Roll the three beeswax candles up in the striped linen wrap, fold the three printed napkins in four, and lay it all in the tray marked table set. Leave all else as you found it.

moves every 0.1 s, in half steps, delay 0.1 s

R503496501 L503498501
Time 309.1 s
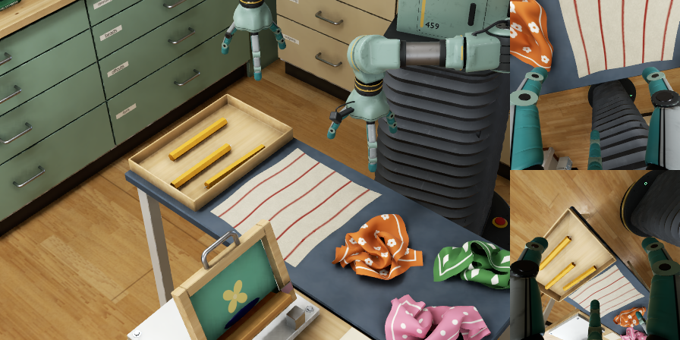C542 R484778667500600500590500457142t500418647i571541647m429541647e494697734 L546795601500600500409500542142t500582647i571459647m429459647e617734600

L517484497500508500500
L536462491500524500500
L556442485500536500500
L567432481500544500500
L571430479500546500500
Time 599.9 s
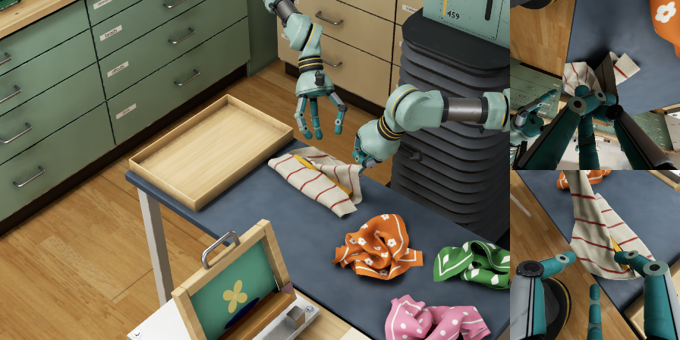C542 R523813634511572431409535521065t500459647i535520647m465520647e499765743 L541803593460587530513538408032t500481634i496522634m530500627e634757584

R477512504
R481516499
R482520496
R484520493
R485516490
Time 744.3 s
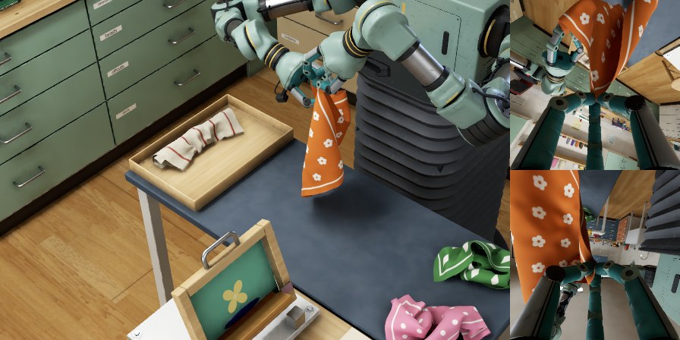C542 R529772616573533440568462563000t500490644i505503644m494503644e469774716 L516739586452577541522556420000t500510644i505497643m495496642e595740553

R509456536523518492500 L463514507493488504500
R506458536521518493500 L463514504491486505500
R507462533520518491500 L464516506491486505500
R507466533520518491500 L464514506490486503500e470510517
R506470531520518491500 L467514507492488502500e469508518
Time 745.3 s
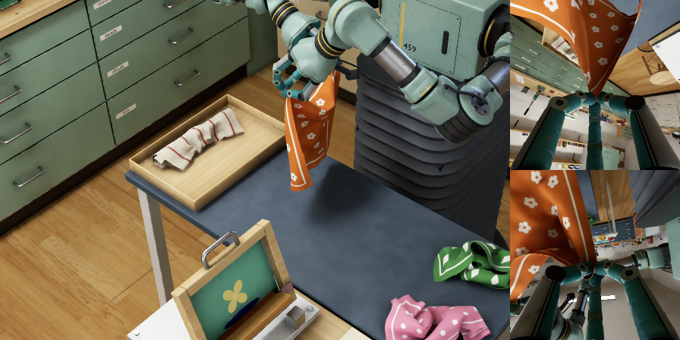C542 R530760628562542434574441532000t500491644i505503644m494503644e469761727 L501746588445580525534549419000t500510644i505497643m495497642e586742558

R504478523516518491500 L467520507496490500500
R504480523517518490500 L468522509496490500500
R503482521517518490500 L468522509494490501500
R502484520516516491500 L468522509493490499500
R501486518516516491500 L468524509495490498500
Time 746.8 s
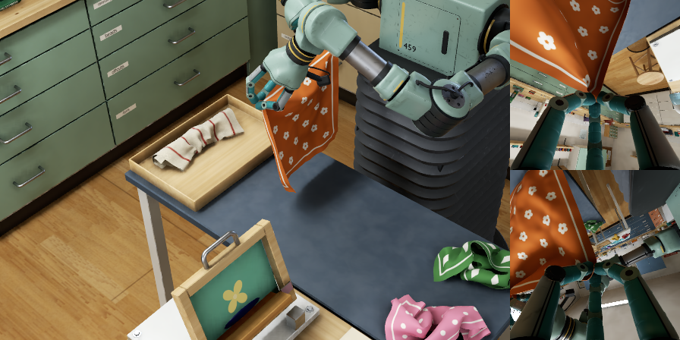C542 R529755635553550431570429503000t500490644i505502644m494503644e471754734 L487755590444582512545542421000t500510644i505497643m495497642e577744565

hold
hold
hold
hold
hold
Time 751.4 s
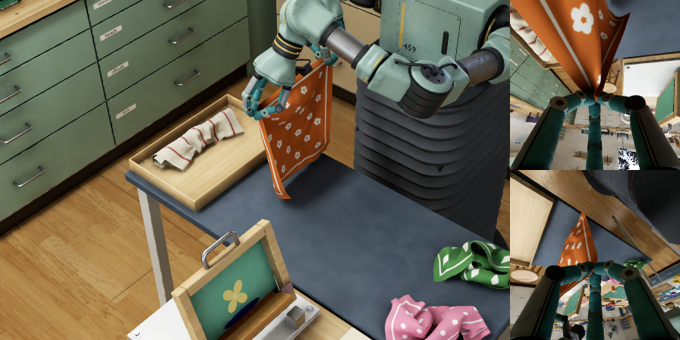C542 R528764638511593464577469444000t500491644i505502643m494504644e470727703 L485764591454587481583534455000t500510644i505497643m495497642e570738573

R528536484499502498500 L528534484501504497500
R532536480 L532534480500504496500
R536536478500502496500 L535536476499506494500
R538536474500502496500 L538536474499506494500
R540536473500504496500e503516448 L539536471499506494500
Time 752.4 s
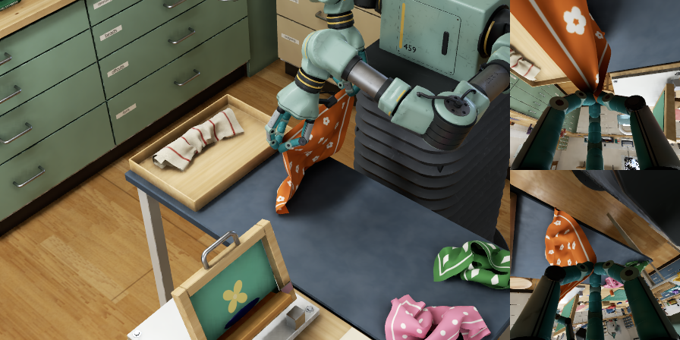C542 R541779628514592462573465442000t500491644i505502643m494504644e471734683 L498779582458589484581529449000t500510644i505497643m495497642e581749561

R542534465497506495500e515612409 L541534463
R542534465497504495500e524606416 L541534463500504496500
R543534467497504495500e528596427 L539532464500504496500
R541532468497504495500e533584436 L540530466502504495500
R541530468495504496500e531570446 L540530466502504495500
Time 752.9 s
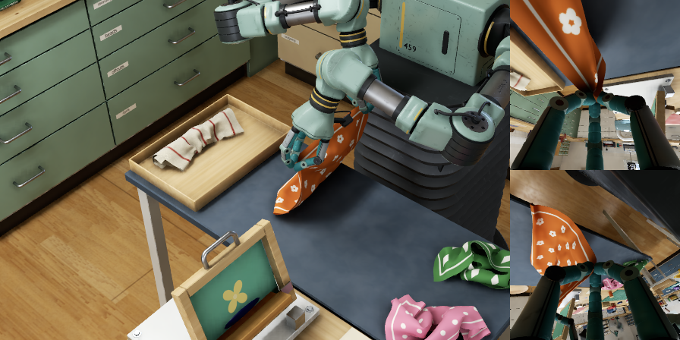C542 R548787620516590460570461440000t500491644i505502643m494504644e475752666 L506787574460590485580527446000t500510644i505497643m495497642e589754555

R540528469497504495500e533562452 L540528466503504496500
R539526467497504495500e533556456 L539526467501504497500
R540524469497504495500e532558459 L537524468501504497500
R537522468496504493500e533554465 L537520468500504496500
R536518471494506494500e531550469 L537516468500504496500
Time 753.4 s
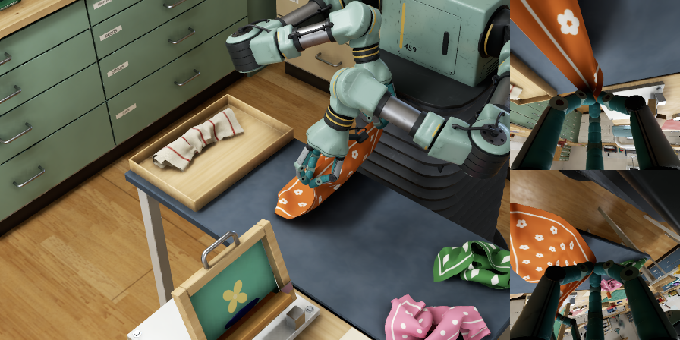C542 R556793614519589458567457439000t500491644i505502643m494504644e482764655 L513793567462591487579525444000t500510644i505497643m495497642e598758551

R534516471494506494500e533548472 L535516469500506496500
R534514471496506493500e529544474 L533514470502504495500
R533512472496504493500e531542478 L533512472503504496500
R523508480 L523508480
hold
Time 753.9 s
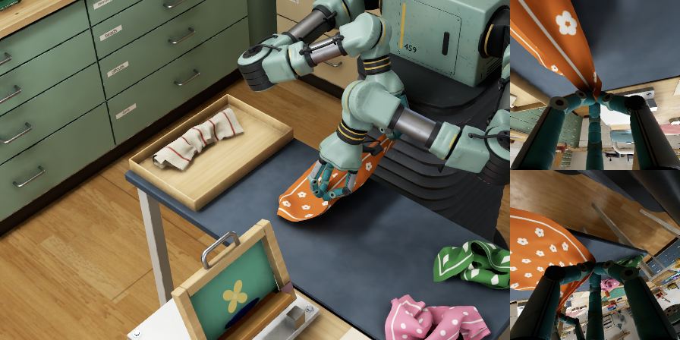C542 R563796607521587455563453438000t500491644i505502643m494504644e489773649 L520796561464593489578523442000t500510644i505497643m495497642e605761547

hold
hold
R502498503
hold
hold
hold
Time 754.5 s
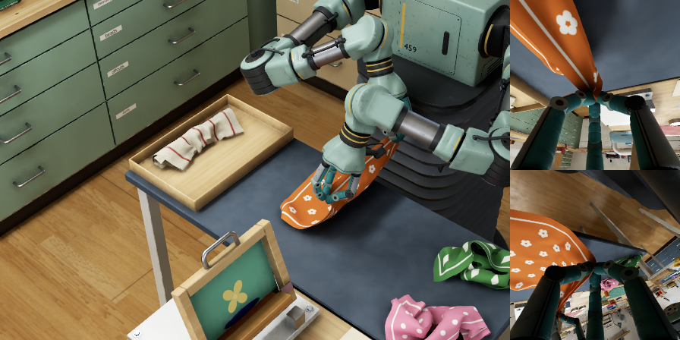C542 R564797606522586455562452438000t500491644i505502643m494504644e491775648 L521797560464593490578524442000t500510644i505497643m495497642e607761547

R499498503
hold
hold
R500498504
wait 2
R501498502
R506500499498496501500 L504498500
R514500492495490503500 L511500496
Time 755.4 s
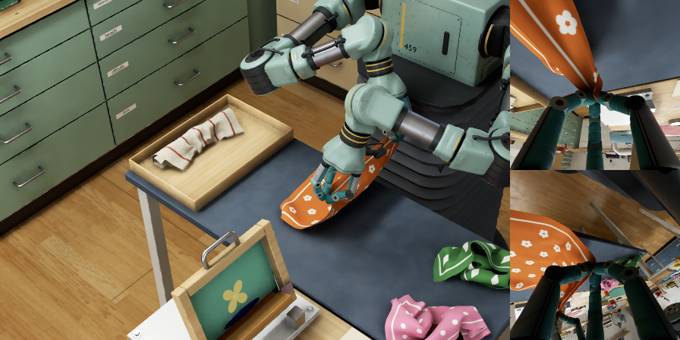C542 R564797607522586455562452438000t500491644i505502643m494504644e490775648 L521797560464593490578524442000t500510644i505497643m495497642e607761547

R523502487493484504500 L520502491497500499500
R527502483491480505500 L524502489
R529504482490476506500 L525502488
R530502483490476506500 L524502489
R530502483490476506500 L522500490
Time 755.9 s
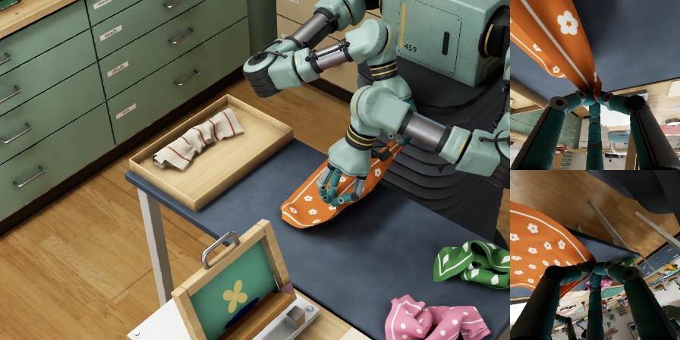C542 R568797604524585453569451447000t500491644i505502643m495504644e492776646 L524797558465593489578523442000t500510644i505497643m495497642e610761546

R528500484490478506500 L522500490498502501500
R528502484490478506500 L524500489498504501500
R528500484490478506500 L524500489
R528500484489478504500 L524498489499504498500
R528500484489478504500 L522498490499504498500
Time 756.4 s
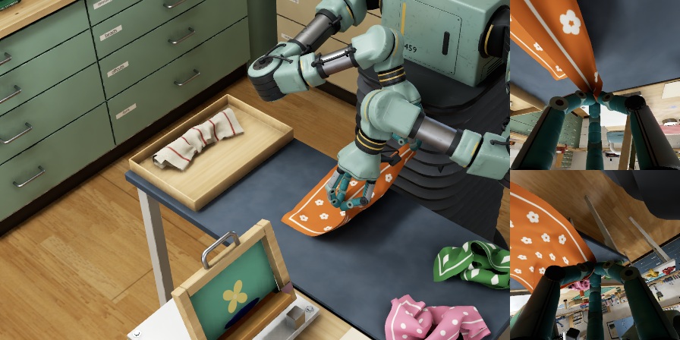C542 R574798600528583452579451462000t500491644i505502643m495504644e495777644 L529798555464593488577523441000t500510644i505497643m495497642e615762544

R523500487490482503500 L518498492
R515498494495488503500
hold
hold
hold
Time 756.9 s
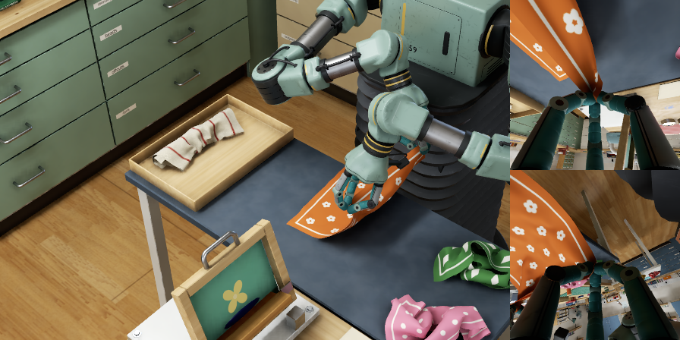C542 R578798597532581451583451474000t500491644i505502643m495504644e497778642 L532798554464593489576522439000t500510644i505497643m495497642e619762544

hold
hold
hold
R499496503 L498498505
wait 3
R499498503
L501496502
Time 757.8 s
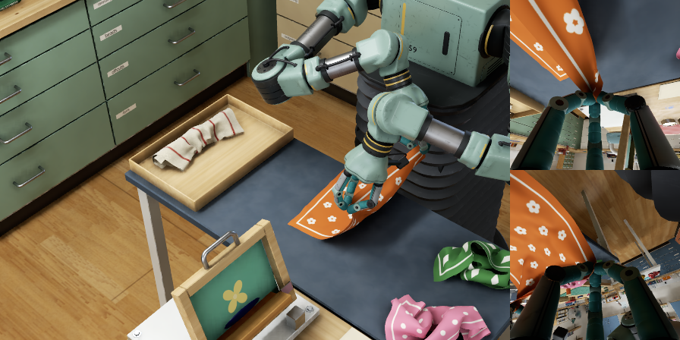C542 R578798597532581451583451474000t500491644i505502643m495504644e497778642 L532798554464593489576522439000t500510644i505497643m495497642e618762544

R497498504 L499496503
R486500512501498497500 L492498507497504499500
R473502522502494495500 L485500513495506496500
R462504530501494493500 L478502517494506494500
R457506533500492491500 L474504519494506494500
R457508533500492491500 L474506519494506494500
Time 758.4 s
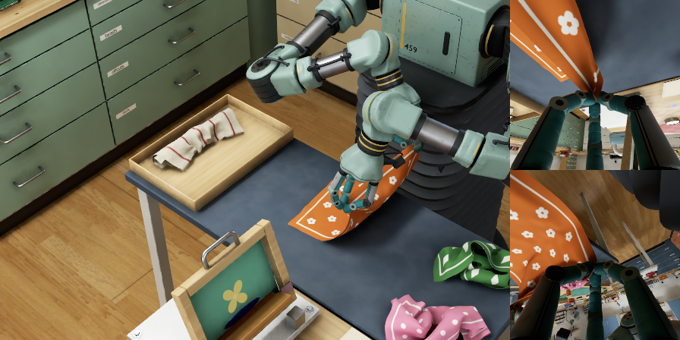C542 R574799600535580452583449476000t500491644i505502643m495504644e494780647 L530799555466593488575519437000t500510644i505497643m495497642e616761544

R459512532502492492500 L475508521494508494500
R460514531501496490500 L473512522494508494500
R460516531500500488500 L472514523495508491500
R460520531500504488500 L472518523494508490500
R460522531500504488500 L470522524496510489500
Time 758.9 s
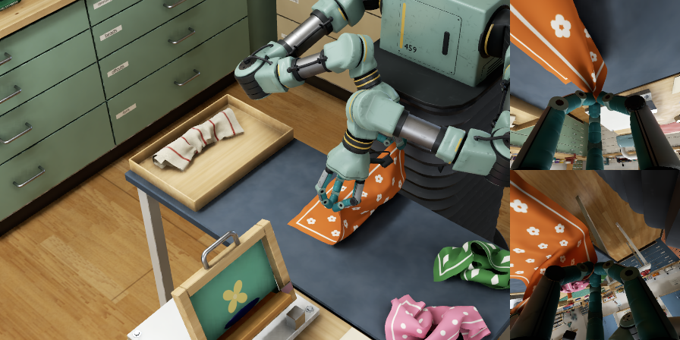C542 R565802606543578454580443478000t500491644i505502643m495504644e486787660 L524802559470594486572513432000t500510644i505497643m495497642e608760546

R462526530502504487500 L470524524496510489500
R462528530501504486500 L470526524496510489500
R464528529501506486500 L470526524496508489500
R464528529500508488500e487532587 L470528524496508489500
R465528527500508488500e491528586 L470528524496508489500
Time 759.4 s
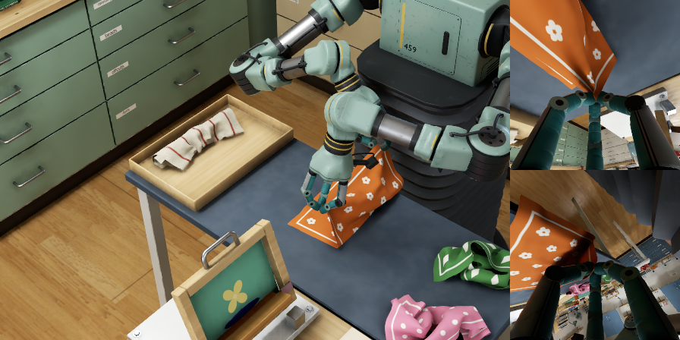C542 R557807612548574453573437475000t500491644i505502643m495504644e482796677 L518807563477596486569505427000t500510644i505497643m495497642e599760550

R466530526500508488500e494526584 L472528523496510489500
R470530524500508488500 L472528523496510489500
R472530523500510488500 L473528522498510488500
R472528520500512488500 L474526519499508489500
R474526519499512489500 L476524518500508491500
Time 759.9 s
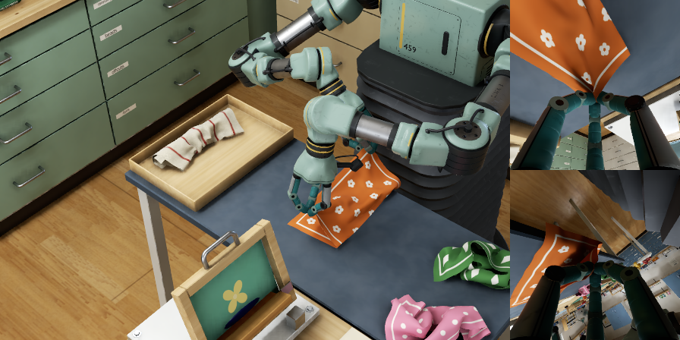C542 R550813617551570450566431471000t500491644i505502643m495504644e481802693 L512813567485598485564498423000t500510644i505497643m495497642e589761556

R476524518499512489500 L478522517499508494500
R479524519499512489500 L479522516499508494500
R480524518499514489500 L483520514499508494500
R481524515499514489500 L485520513499508494500
R485522513499514489500 L485518511499506494500
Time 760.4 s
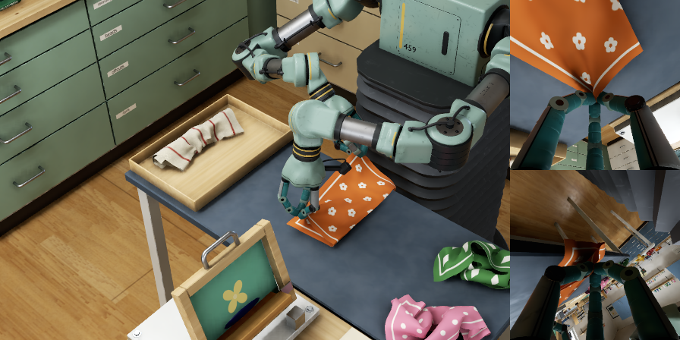C542 R545819620552566445558426466000t500491644i505502643m495504644e483806707 L507819571489598485559494420000t500510644i506497643m495497642e582762561

R486520512498512492500 L485518511500506496500
R490520510497512495500 L487518510502506495500
R491518508497510495500 L491516508503506496500
R496512505498508497500 L496510505501504497500
R499506503 L499504503
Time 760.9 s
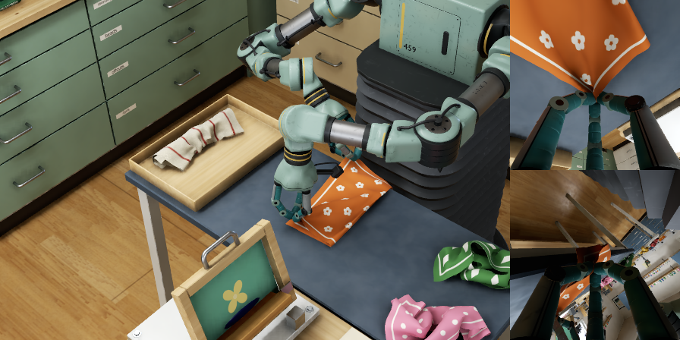C542 R542823622551562440550422462000t500491644i505502643m495504644e486809717 L504823572492599486556493417000t500510644i506497643m495497642e577763564

R501500502
hold
L503498501
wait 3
R505498497 L504498500
hold
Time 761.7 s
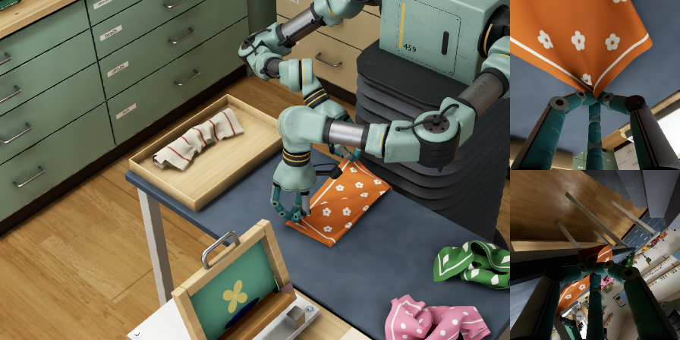C542 R542824622550562439550422462000t500491644i505502643m495504644e487810719 L504823573493599486555492417000t500510644i506497643m495497642e577764565

R505498497
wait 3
Rt500510495i487494492m512492492 Lt500490495i489506493m510506494
R504496500t500503498i496498497m504497497 Lt500497498i497502498m503502498
Rt500495501i506504502m494503502 L503496498t500504501i506497502m494497503
Rt500493502i509506503m491505503 Lt500507502i509495504m490495504
Rt500493502i511507503m490505503 Lt500507502i509494504m490494504
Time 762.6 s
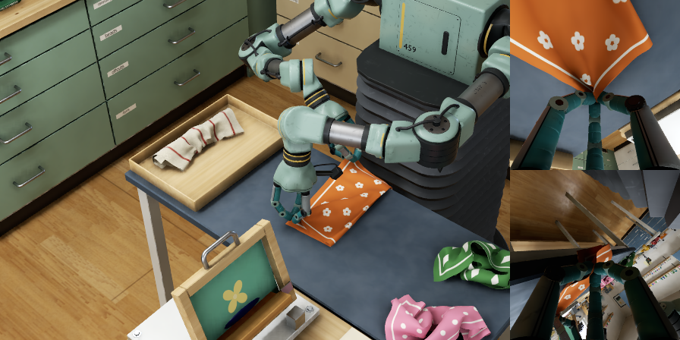C542 R542824622550562439550422462001t500489645i506503644m494504644e487810718 L504823573493599486555492417001t500511645i507496643m494496643e577764565

Rt500496501i506504502m494503502 Li505496502m494497502
L503498501t500501501i502499501m498499501
R503496498
L502498499
R504494500
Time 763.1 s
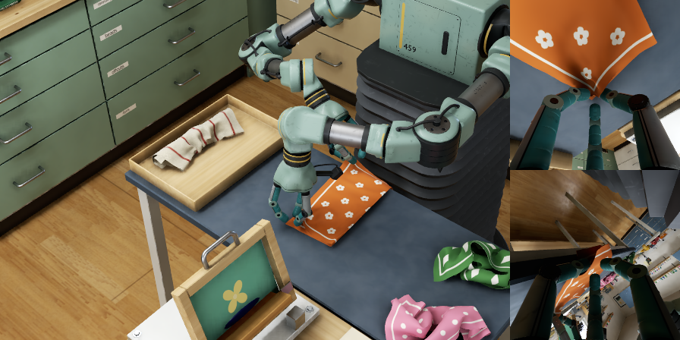C542 R542824622550562439550422462019t500483646i515509647m485508647e487810718 L504823572493599486555492417018t500517647i515492647m485491647e577764565

R503494501 L500498500
R503492501 L500496500
R501492502t500496500i503502500m497502500 L497496499t500503500i502498500m498499500
R498492505 L492496498
R493492513 L485496497m498499500
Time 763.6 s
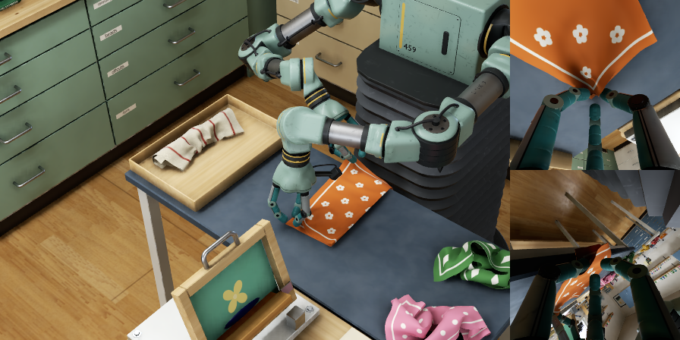C542 R542823622550562439550422462022t500481646i516509647m484509647e487810718 L503823572493599486555492417020t500518647i516491647m485491647e577764565

R487490521 L476494498
R482490526 L471492498
R481490527 L469492499
R482492526498500501500t500497500i503501500m497502500 L474490499t500502500i502499500m498499500
R489494525494502501500 L478486498
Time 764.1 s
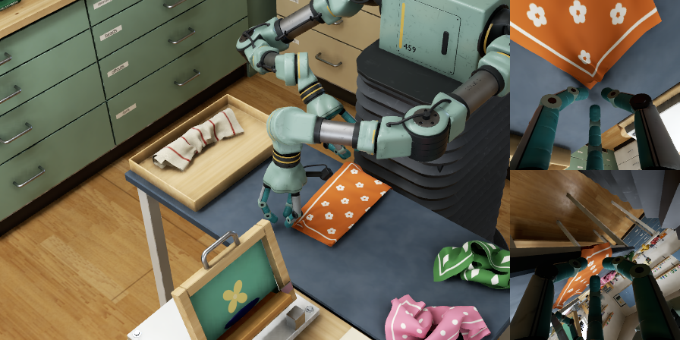C542 R539821626550562439549422462026t500479646i518511647m482510647e485807723 L498823572493599486555492417023t500520647i517490647m483490647e572763569

R490496524490504503500i502501500e504482548 L483478498
R495496524489504504500 L487472501
R494496522489506504500 L489466501
R496498521488506502500 L492462502
R496498518489504501500 L494464501
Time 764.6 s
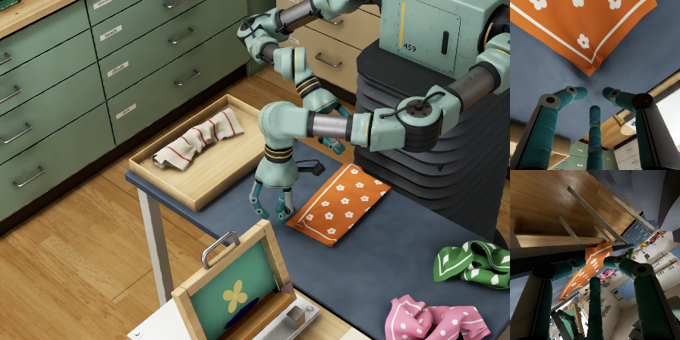C542 R536821630547558434550421465032t500476646i521512647m479512647e486804732 L494818571493599486555492417027t500522647i519489647m481489647e569760573

R500498512492502502500
hold
hold
hold
R504500503498502501500t500498500i502501500m498501500 L522480499506500506500t500503500i503499500m497498500
